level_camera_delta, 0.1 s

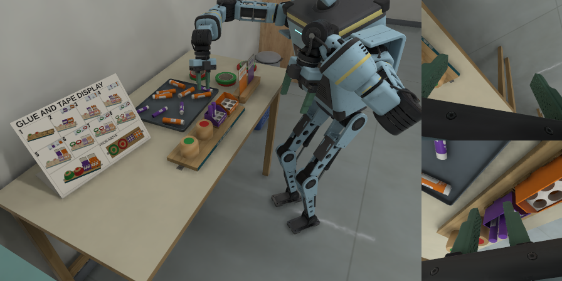R -51 692 1214, 0 94 -35, 87 18 45, 31. L 248 527 827, -19 98 -7, 32 -1 -95, 110. Base. Camera 833, -2 64 77, 100 3 0

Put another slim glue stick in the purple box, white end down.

R464526526497515492500 L500500500 B500500500
